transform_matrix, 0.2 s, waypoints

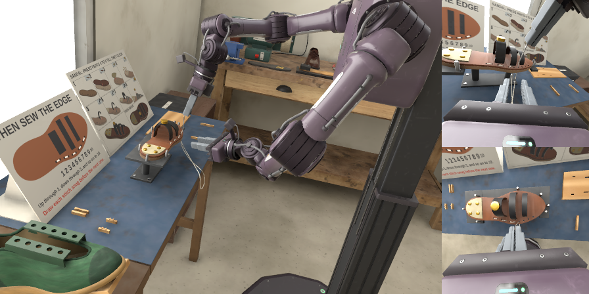R 553 -34 197, 26 17 -95, 9 -98 -15, 1. L 497 1 113, 90 -37 -24, -34 -92 18, 24. Base. Camera 269 1064 646, 13 -89 -44, -97 -21 14
right matrix: 0.962 0.086 0.259 0.553 0.043 -0.985 0.167 -0.034 0.269 -0.150 -0.951 0.197; gripper: 0.001
left matrix: 0.293 -0.336 0.895 0.497 0.080 -0.924 -0.373 0.001 0.953 0.181 -0.244 0.113; gripper: 0.024
base: 0.000 0.000 0.000

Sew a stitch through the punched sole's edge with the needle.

right matrix: 0.976 0.023 0.217 0.547 -0.043 -0.955 0.293 -0.037 0.214 -0.296 -0.931 0.197; gripper: 0.000
left matrix: 0.327 -0.432 0.840 0.488 0.134 -0.859 -0.494 0.010 0.936 0.274 -0.223 0.126; gripper: 0.029
